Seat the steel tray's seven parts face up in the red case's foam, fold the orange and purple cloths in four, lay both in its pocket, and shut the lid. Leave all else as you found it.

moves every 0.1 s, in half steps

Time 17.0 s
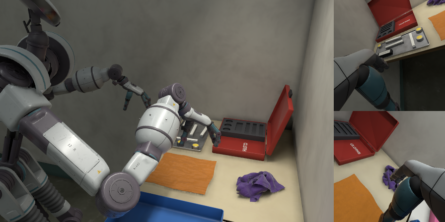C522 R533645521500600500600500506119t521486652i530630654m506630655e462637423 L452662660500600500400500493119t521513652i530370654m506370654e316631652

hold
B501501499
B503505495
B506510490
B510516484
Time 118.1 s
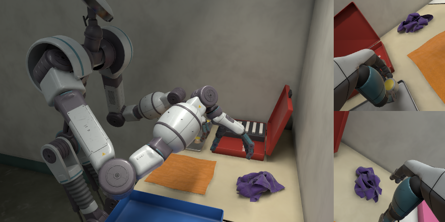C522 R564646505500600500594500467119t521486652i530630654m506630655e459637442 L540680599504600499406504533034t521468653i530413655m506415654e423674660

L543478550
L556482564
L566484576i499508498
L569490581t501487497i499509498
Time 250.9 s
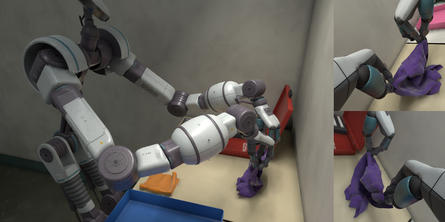C522 R588653490500600500594500533000t520550654i530563655m506563655e462624438 L608654533499600501445499584000t521447652i530431655m506434653e516641623

hold
hold
hold
hold
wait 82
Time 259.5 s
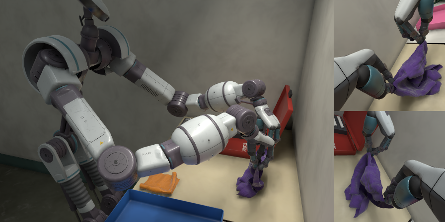C522 R588653490500600500594500533000t520550654i530562655m506563655e462624438 L608654533499600500445499584000t521447652i530431655m506434653e516641623

R498494501 L498494501500498500500
R496488501500498500500 L494488502500496500500
R492478500500494500500 L488478508500494500500
R488470502500490500500 L483470512500490500500
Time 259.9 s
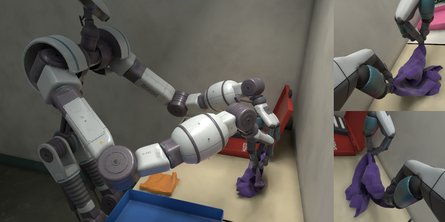C522 R587651491500600500594500534000t520550654i529561654m506563655e462623437 L607652534499600500443499582000t521447652i530431655m506434653e516641624

R480458502500488500500 L476456516500486500500
R475452506500486500500 L469448516500484500500
R470450505500486500500 L464446520500484500500
R466450506501486502500 L462448518500486500500
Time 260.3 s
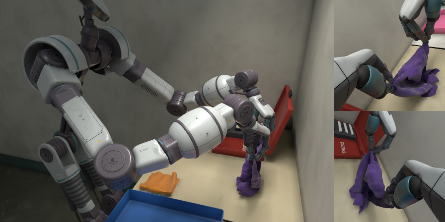C522 R583642492501600500590500543000t520550654i529561654m506563655e461620434 L601642537500600500435500576000t521447652i530431655m506434653e515642627

R465452509501486502500 L460452521500486500500
R465454509501486502500 L460454521500486500500
R463460507500486500500e492480480 L458458521501486502500
R459460509500486500500 L456458520501486502500
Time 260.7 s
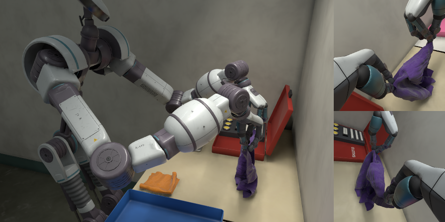C522 R575633493500600500586500551000t520550654i529561654m506563655e459617431 L593633542500600499428501569000t521447652i530431655m506434653e514643631

R455462512501488502500 L452460519503488501500
R452464513501488502500 L450464520502488499500
R448464514501488502500 L448466522500488500500
R446466515501488502500 L446468523501490502500
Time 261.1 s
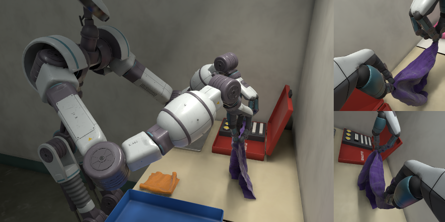C522 R566625496501600500581500559000t520550654i529560654m506563655e456614427 L583625546501600500422501562000t521447652i530431655m506434653e512644634

R444470515501490502500 L444468524501490502500
R444472515501490502500 L446470521501492502500
R450480514501492502500 L451478517501492502500e501490529
R459484511501494502500 L460484514e510476545
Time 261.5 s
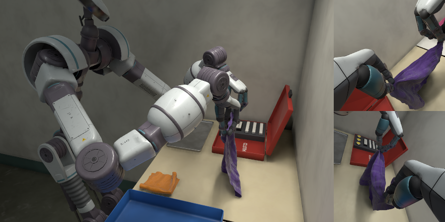C522 R555620499500600500577500564000t520550654i529560654m506563655e452613423 L572620550501600499418501557000t521447652i530431655m506434653e511644637

R473490508 L474490510503496501500e512474545
R483494507500498500500 L483494507e508480531
Le505488515
L498498501
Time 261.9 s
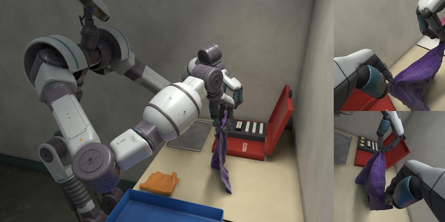C522 R550618501501600500576500565000t520550654i529560654m506563655e450613422 L568618552501600500417500556000t521447652i530431655m506434653e513640644

R499502498501500502500
hold
hold
hold
